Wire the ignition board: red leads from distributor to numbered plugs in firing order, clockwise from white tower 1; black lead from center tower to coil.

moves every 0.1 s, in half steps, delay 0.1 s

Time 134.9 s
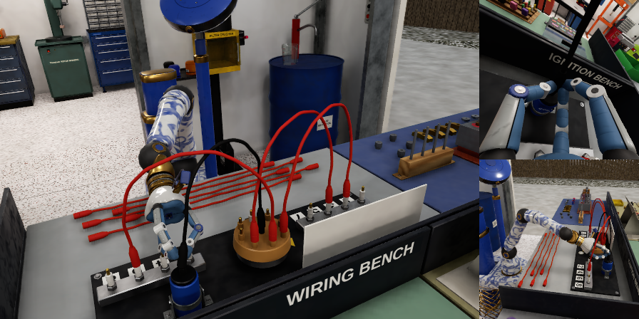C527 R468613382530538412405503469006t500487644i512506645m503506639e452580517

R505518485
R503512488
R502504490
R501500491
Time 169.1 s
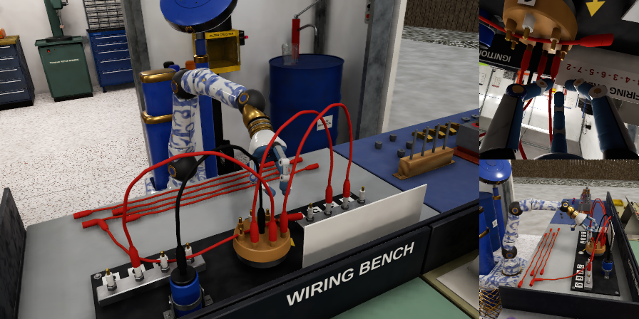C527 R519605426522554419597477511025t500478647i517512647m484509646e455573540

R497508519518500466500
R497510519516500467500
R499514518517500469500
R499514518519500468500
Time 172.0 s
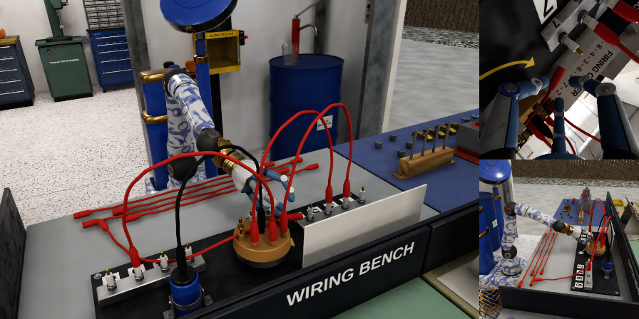C527 R522623434570543444539410479038t500473646i523513646m476514646e448572541

R521512482502502499500
R518510486
R513508490499500498500
R507504495
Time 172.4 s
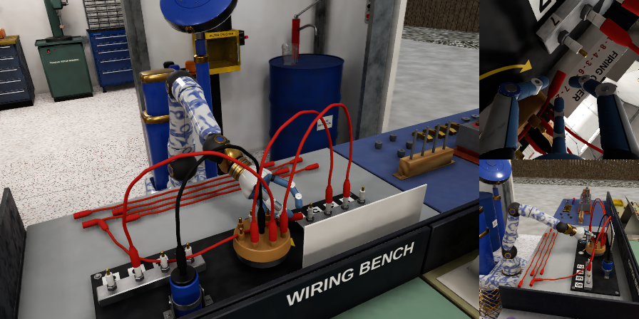C527 R526625431570544444539410478038t500473646i523513646m476514646e451573537

hold
hold
Rt500503500i498499500m502499500
Rt500505500i496498500m504498500
Rm504498500
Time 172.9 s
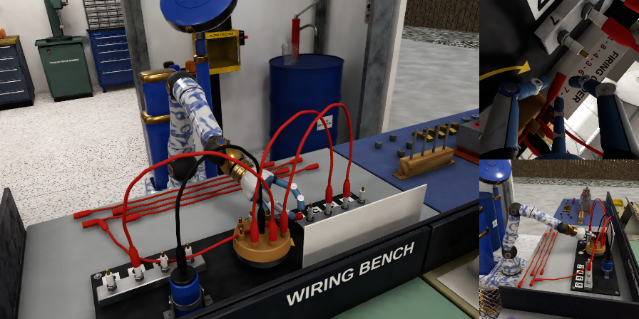C527 R527626430570543444538410479037t500473646i523513646m477514646e452573536

Rt500505500i496498500m504498500
Rt500505500i496498500m504498500
Rt500505500m504498500
Rt500505500i496498500m504497500
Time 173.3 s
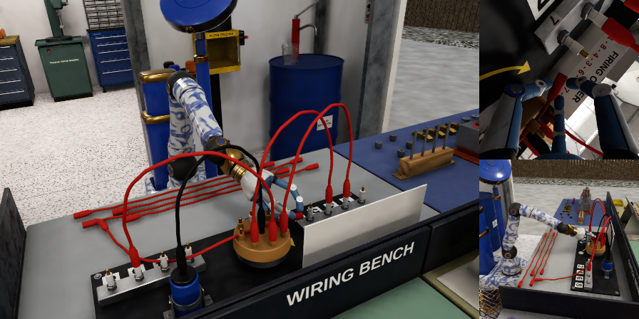C527 R527626430570543444538410479026t500480647i518510646m481511646e452573536

Rt500505500i496498500m504497500
Rt500500499i496498500m500499500
Rt500502499i499499500m502498499
Rt500513494i487492492m517490491
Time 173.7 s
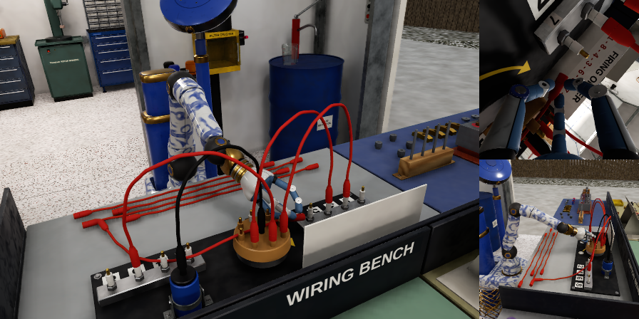C527 R527626430570543444538410479019t500483647i514509647m483510647e452573536

Rt500525486i475485481m529483479
Rt500531480i469481472m535478469
Rt500531479i477482479m530477472
Rt500527483i480485482m525480477
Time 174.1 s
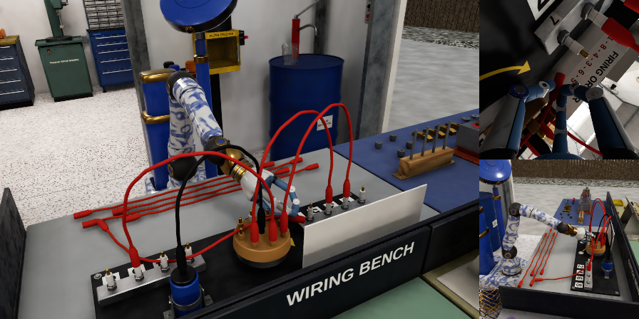C527 R527626430571543444538410479005t500486646i503505640m493510644e452573536

Rt500521486i479489483
Rt500494504i509506508m493501505
Rt500497504i506505508m496500505
Rt500500502i505504506m498499503
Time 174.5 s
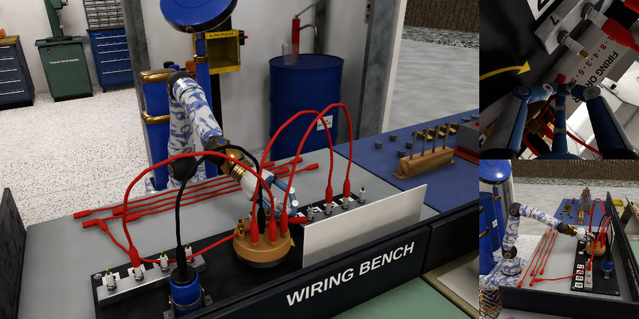C527 R527626430571543444538410479000t500491644i503501640m494506643e452573536

Rt500504500i499500502m502498501
Rt500505500i496498500m503497500
Rt500496500i503502500m496502500
Rt500489500i509505500m491505500
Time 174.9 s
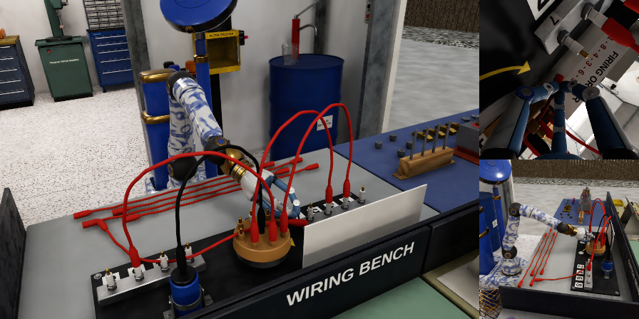C527 R527626430570543444538410479001t500492646i508504647m493505647e452573536

Rt500484500i513508500m486508500
Rt500486500i513508500m483509500
Ri509505500m485508500
Rm493504500
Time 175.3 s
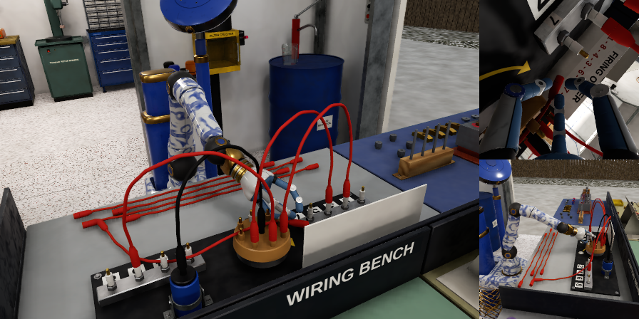C527 R527626430570543444538410479029t500477647i519511647m481511646e452573536

Rm500500501
hold
Rm503498500
hold
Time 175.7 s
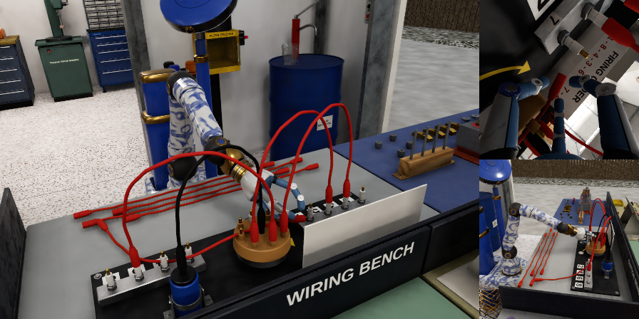C527 R527626430570543444538410479039t500473646i523513647m475514647e452573536

hold
R505500496500506500500
R509500492500512500500
R513500490500514500500
R509500490500512500500
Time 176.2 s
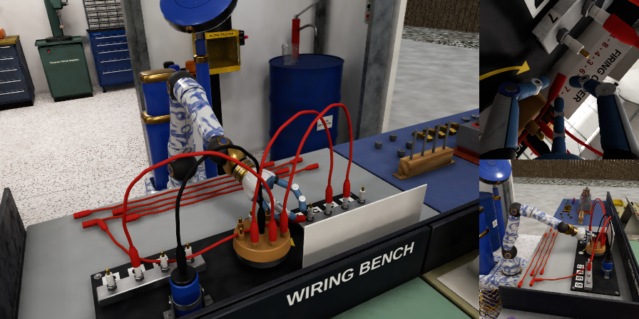C527 R528626429568543441537410477038t500473646i523513647m476514647e453573536

R504500494
hold
hold
Rt500502500i498499500m502499500
Rt500505500i496498500m504498500
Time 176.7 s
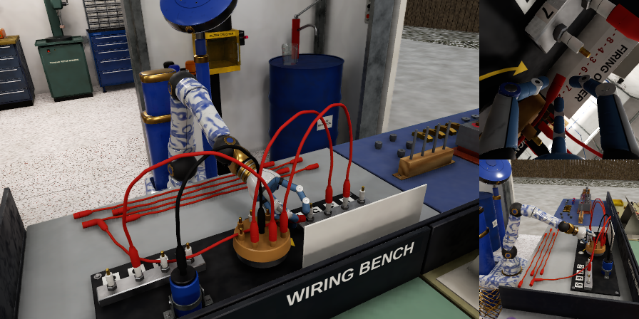C527 R529626428565543437536410475038t500473646i523513647m476513647e454573536

Rm504498500
Rt500505500i496498500m504498500
Rt500505500i496497500m504498500
Rt500505500i496497500m504498500
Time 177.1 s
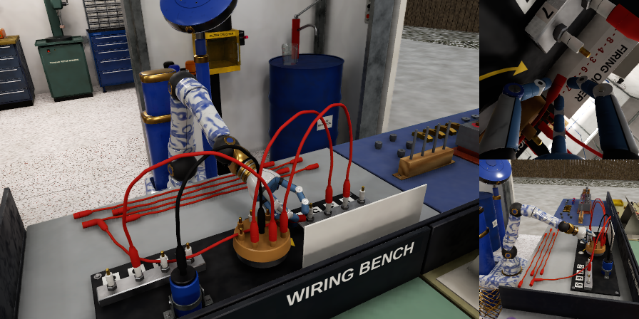C527 R529626428565543437536410475029t500478646i520511647m480511647e453573536

Rt500505500i496497500m504497500
Rt500499500i500500499m504497500
Rt500506498i493496497m506496497
Rt500518491i479487487m520488487
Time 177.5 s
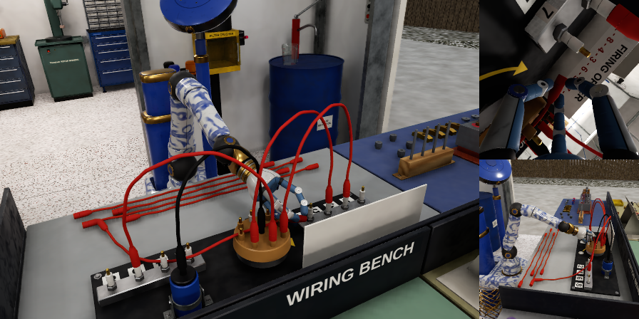C527 R529626428565543437536410475022t500481647i517510647m484509647e453573536

Rt500529482i468481476m531482475
Rt500532479i470480474m530480473
Rt500533478i479479480m522480479
Ri476480476m521479480
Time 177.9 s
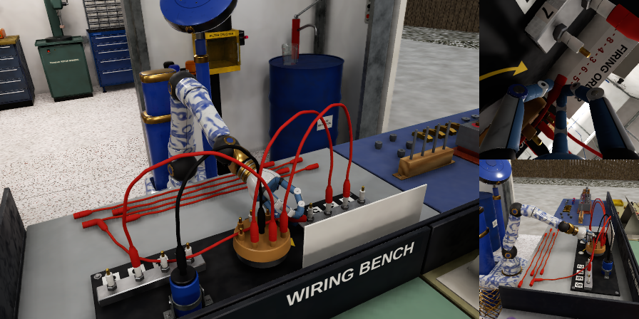C527 R529626428565543437536410476009t500483646i505509642m494508642e453573536

Rt500531480i476480477
Rm520479481
hold
R500498500
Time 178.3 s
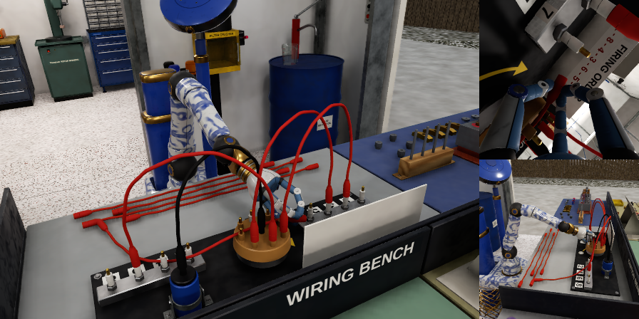C527 R529626428565543437536410476009t500483646i504509642m493508642e454573536

R498490501i478479477m520478481
R497480503498500505500
R498476505494498516500
R498476505489496526500t501532479i478478476m519477481
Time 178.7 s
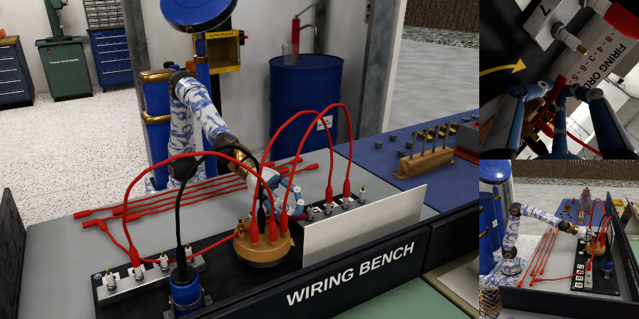C527 R529624428564544437537410476009t500483646i503509642m493507643e453573537

R499476503485494532500
R499476503485494532500
R497476503485496532500i480478478m520478482
R494476502485496532500
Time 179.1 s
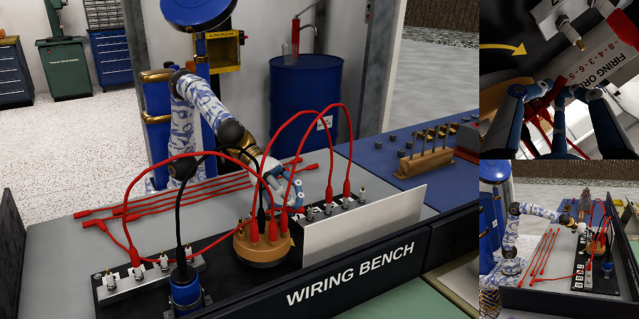C527 R529619429557551435556418486009t500482647i502508641m491506643e454573539

R496478500484496535500
R496480500484494535500i482478478m520479482
R495478498486494534500
R491478495485496532500
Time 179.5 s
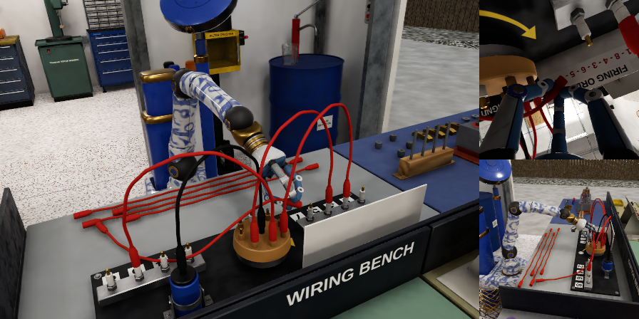C527 R527615429547556432575433496009t500482647i501508641m490505644e456573541

R491480495485496532500t500533478i483477478m519479483
R491482493486496534500
R490484491486496534500
R489484489484494533500
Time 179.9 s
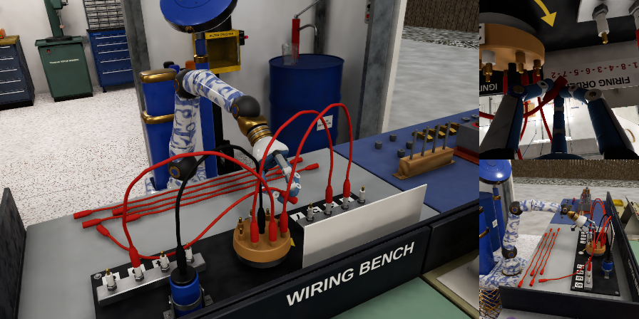C527 R525611428535559427588453505009t500482647i501508641m490505644e458573541

R489484489484494533500i484476478m518480484
R488488488485496532500
R487492486485496532500
R487492486485494532500m517480485
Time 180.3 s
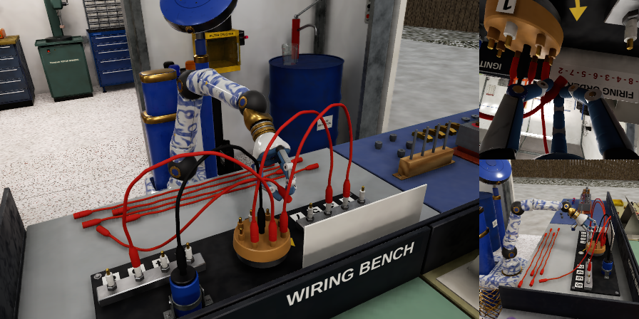C527 R522608425524558422596477513009t500482647i501508641m490505644e460574541

R492500486486494534500
R496508486487496531500
R499514487490498522500t500534477i485475478m516480486
R501514491494498511500
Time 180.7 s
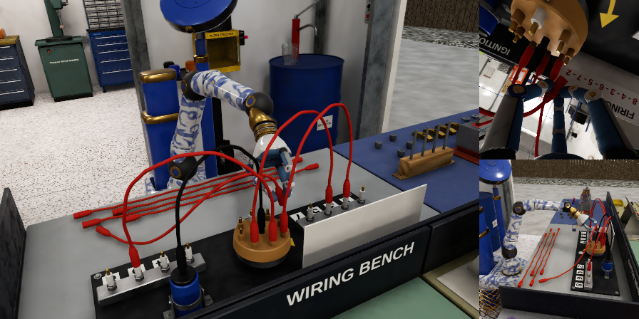C527 R520608422514555418598501518009t500482647i501508641m490505644e464575540

R500510496
R499504498499500503500
Ri486474478m515480487
hold
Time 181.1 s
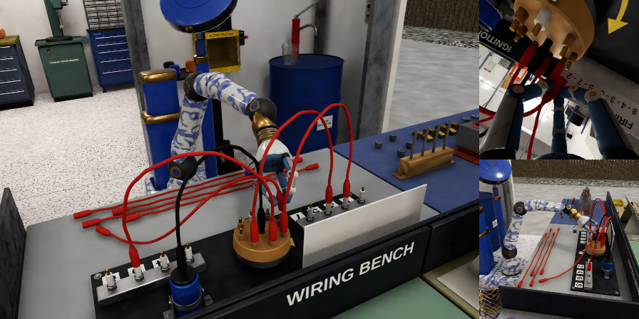C527 R520610421512553416598507519009t500482647i501508641m490505644e465575540

hold
R501506502495494509500m514480487
R501514502491488519500
R502518504490486522500
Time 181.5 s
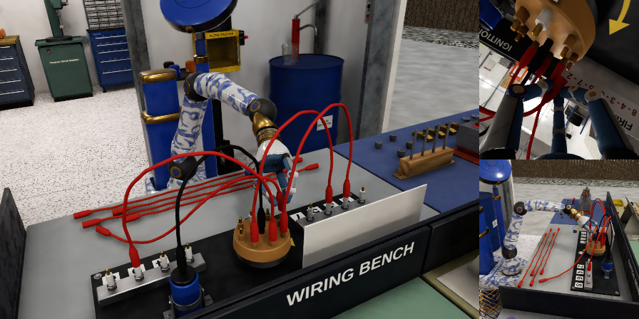C527 R520610421512552416597510520009t500482647i501508641m490505644e465575540

R502518504492486521500i487473478m513480488
R499514503495492513500
R498512501
R500514500
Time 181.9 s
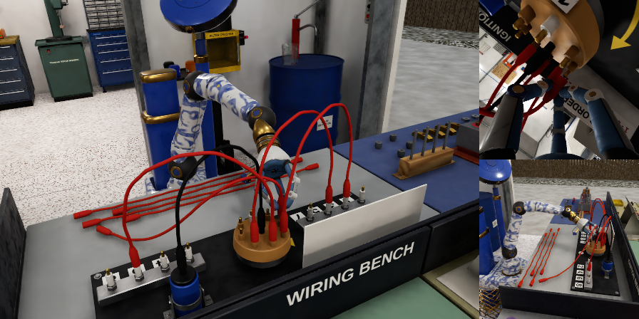C527 R520614421512549414593525527009t500481647i501508641m490505644e465575541

R500514500
R500514500t500535476i488472478m513481489
R500514500
R500516500
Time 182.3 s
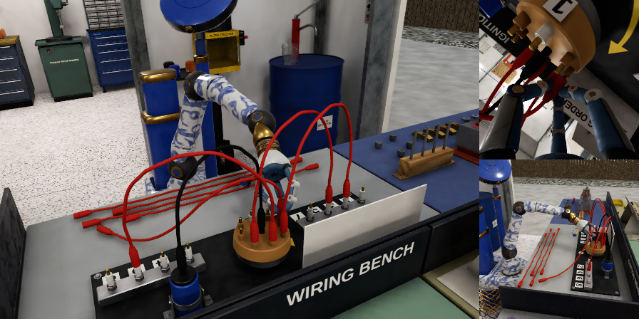C527 R520616421512549413593525527009t500481647i501508641m490504644e465575541

R500518500
R501522502501500502500i490473480
R503522501
Ri491473481m516484488
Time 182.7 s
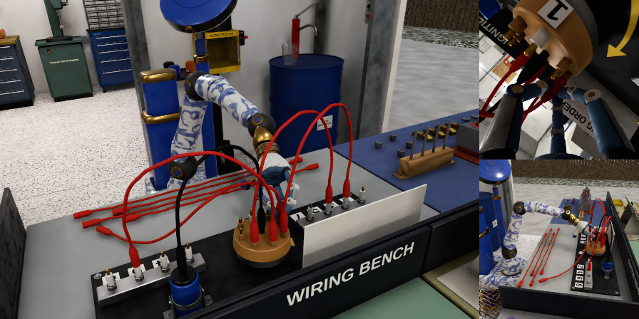C527 R520618421512548413593525527010t500480647i499507640m488503644e466575541

Rt500534479i483483480m532486473
hold
hold
R502508499
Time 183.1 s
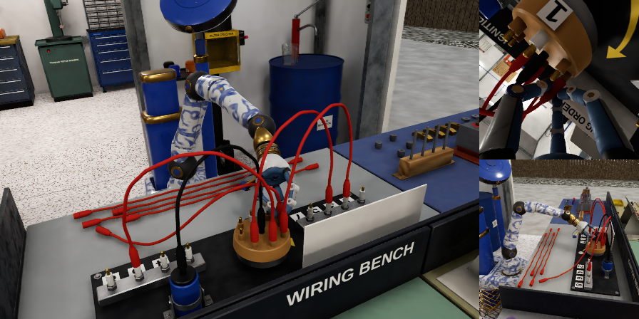C527 R520618421512547413593526527010t500481647i498507639m488503644e466575541

R502502499
R502498499
R503496501
hold
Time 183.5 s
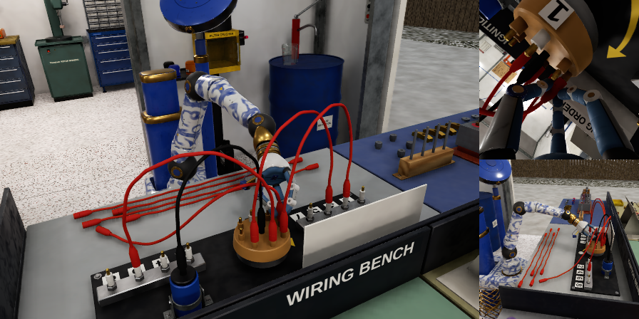C527 R520618421512548413593526527009t500481647i498507639m489504644e466575541

hold
R500496500t500518492i491491492m517491489
R497494499t500499500i499500500m501500500
Ri501500500m499500500
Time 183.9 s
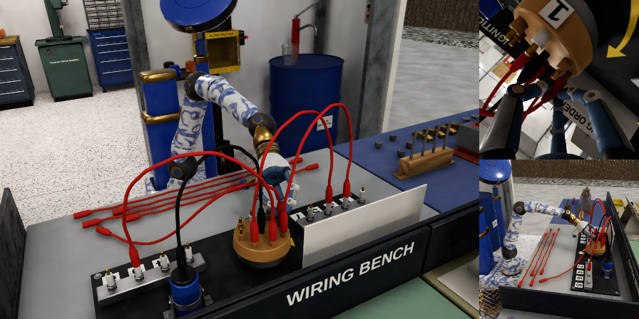C527 R520618421512549413593526527010t500481647i498507639m489504644e466575541

R496494500t500499500i501500500m499500500
R496492506t500499499i501500499m499500499
R495486515t500498499i502500499m499500499
R495478524t500492499i514505503m492505500
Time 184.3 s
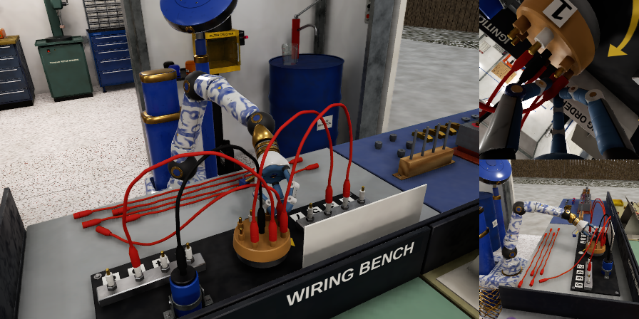C527 R519617422512549413593525527014t500479647i500509640m486506645e465575542

R494472533500502500500t500493500i518505505m489507501
R489468541500512496500t500497501i517504506m492506502
R481466547501524491500t500501500i512502503
R467472545503532488500i507501502
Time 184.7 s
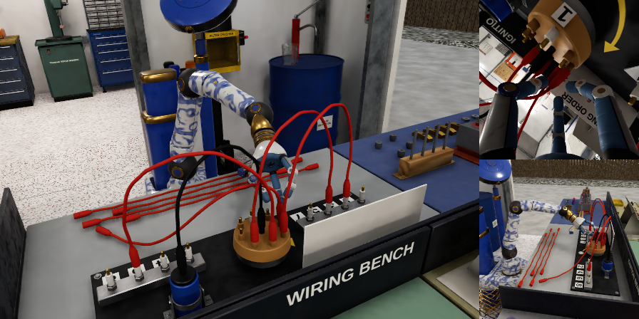C527 R518611428510548413594524524033t500472647i516513644m477512646e459573545

R458480540503536488500
R450486536503538488500i502500501
R447490533503538488500
R445494528503538486500
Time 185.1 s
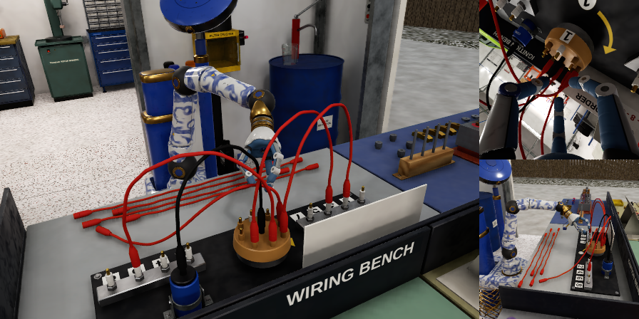C527 R509606437493550414599516501037t500473646i522514646m477513646e454572547

R442498522503538486500
R439500520505538485500
R437502516505538487500
R436504512503538488500
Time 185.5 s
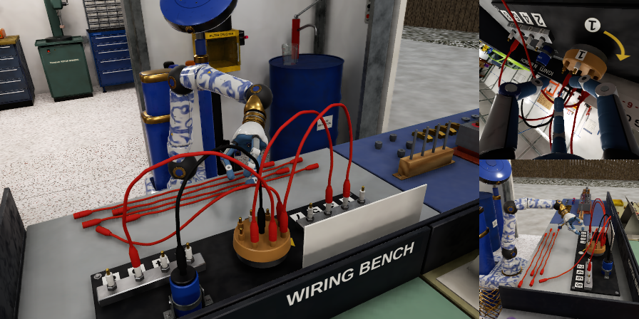C527 R497606443476553419597505475037t500473646i523514647m477513646e451571548

R436504508503538488500
R435506501503538486500
R438506498503538486500
R437508494503538488500
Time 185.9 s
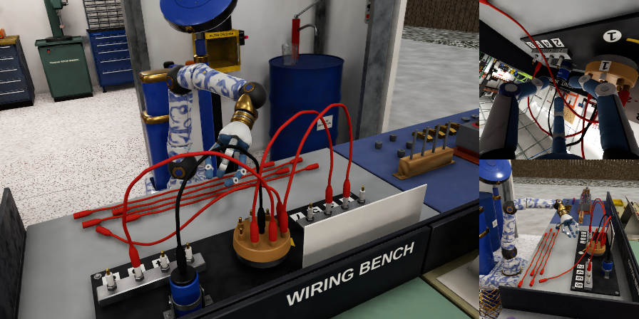C527 R483607445461558429587497450037t500473646i523514647m477513646e450571548

R436510492503538488500
R436510488503538488500
R436510488503536486500e528506488
R438510487503536486500e529506487
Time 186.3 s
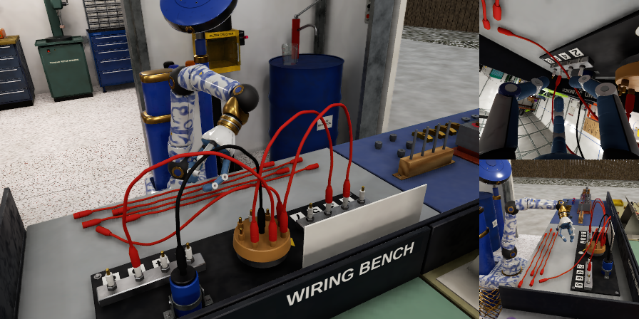C527 R469609444449564443569491428037t500473646i523514647m477513646e453572546

R439508489503536486500
R434510487503538488500
R436510488503536488500
R436510488503536488500
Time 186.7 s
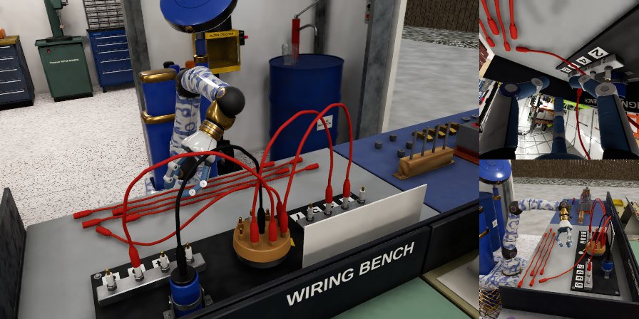C527 R455611442442571459546486412037t500473646i523514647m477513646e459573542

R435510486503536486500
R435510486503536486500
R435510486503536488500
R436510488503536488500
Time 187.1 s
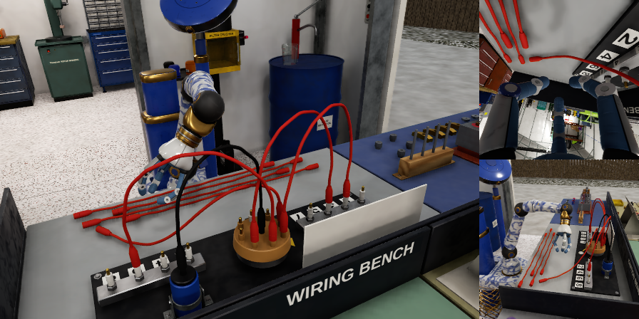C527 R442614440441577476520485403037t500473646i523514647m477513646e464576534

R434510489503536488500
R433512491501536487500
R435516491501536487500
R438522492503536486500
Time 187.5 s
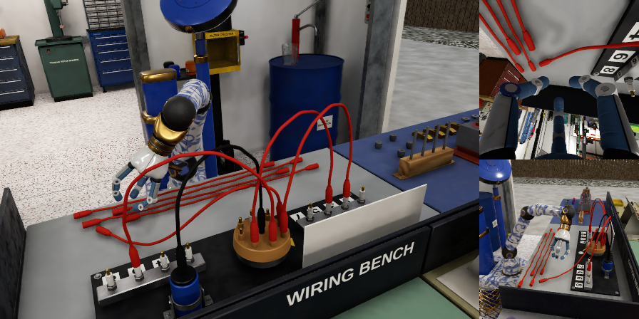C527 R428616438445583494492487401037t500473646i523514647m477513646e465581522

R439528494503536488500
R445536499503536488500
R454544504503534488500
R466548508502530488500
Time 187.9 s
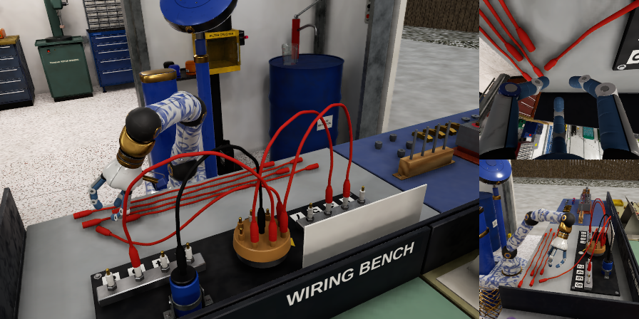C527 R416622437454588509465491407037t500473646i523514647m477513646e461586509

R476546510501522491500
R485538511500512496500
R488528507
R493514505
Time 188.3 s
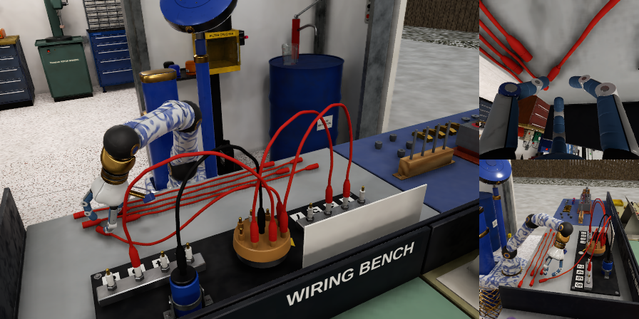C527 R410632439462591517449495414037t500473646i523514647m477513646e458588505

hold
hold
hold
R493510503
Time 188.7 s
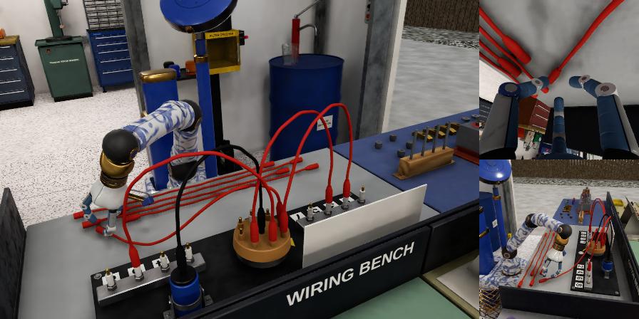C527 R409634440462591517449495414037t500473646i523514647m477513646e458588506

R488522507
R485532511501502502500
R487534510
R490530507
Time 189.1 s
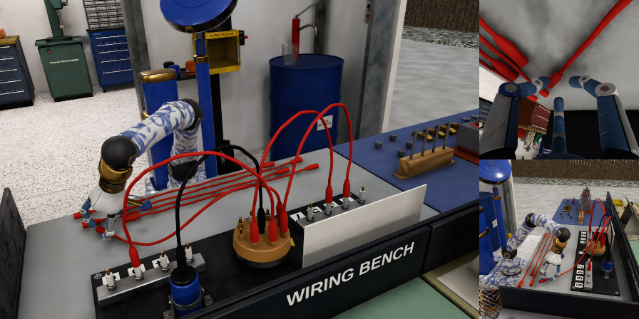C527 R407639442461590518448495415037t500473646i523514647m477513646e458587507

R493520503
R496510502
Ri503501501
Ri505501502
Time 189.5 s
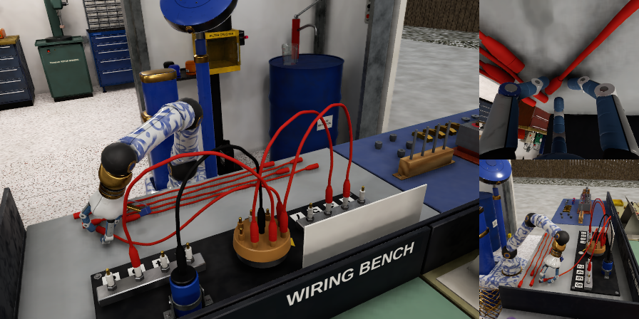C527 R406642442461590518448494415035t500473646i519513645m477513646e459587507

hold
Rt500502500i503500502m502499500
R498506501t500504500i500499502m504498500
R498508501t500504500m504498500
R498510501t500504500i500498502m504498500
R498510501t500504500i501498502m504498500
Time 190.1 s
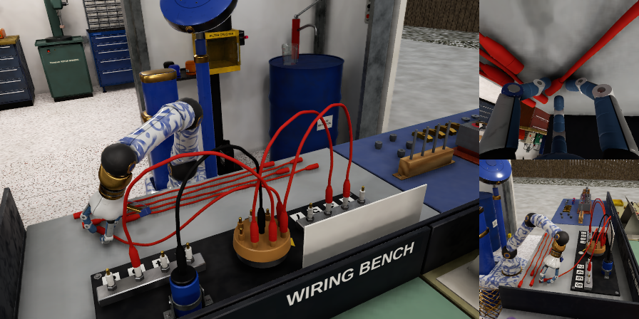C527 R406643442461590517448494415027t500477646i515511644m480511646e459587507

R498510501t500504500i501498502m504498500
R500512500t500504500m504498500
Rt500504500i501498502m504498500
R497512499t500499501i506500503m504498500
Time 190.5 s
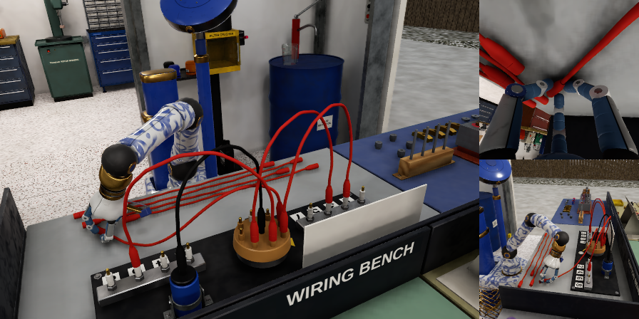C527 R406643443461590518448495415019t500481646i512510644m484509647e459587507

Rm505497499
Rt500505498i498496499m508495496
Rt500517492i484488490m521487486
Rt500527484i473481477m531481473
Rt500529482i471480474m531479471
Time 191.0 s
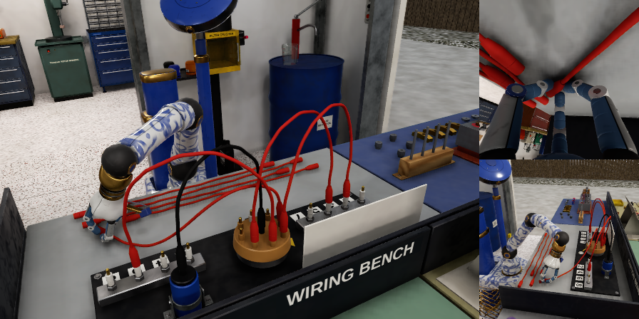C527 R406643443461590518448495415013t500482645i510508644m489508646e459587507

R498510496i474481476m522479478
Rt500528483m520479480
Ri474480476
R498508496m519478480
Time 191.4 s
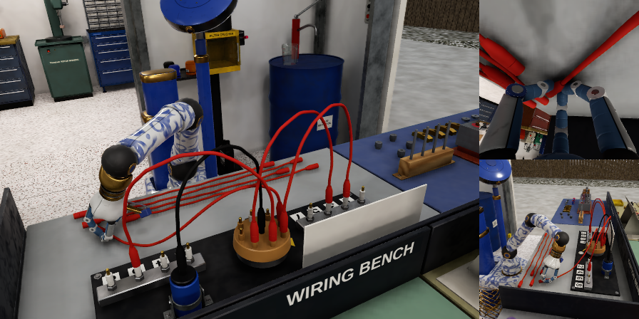C527 R406643443461590518448495415009t500483645i507508643m496508642e459587507

R498496496
R498482496497500499500
R498460501493502494500t500526484i477481478m516478482
R501446502487504490500t500521489i484484486m509481490
